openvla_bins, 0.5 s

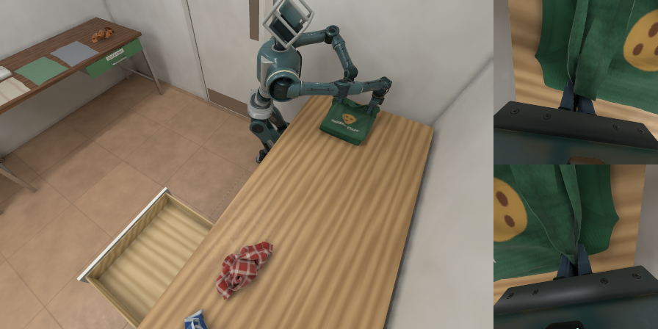R 796 -349 1456, 4 55 83, 53 -72 45, 9. L 635 -431 1512, 6 56 83, -52 72 -45, 8. Base. Camera 1902, -4 -57 -82

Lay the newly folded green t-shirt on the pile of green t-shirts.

134 129 147 135 131 125 12 135 129 146 135 131 124 14 128 128 128
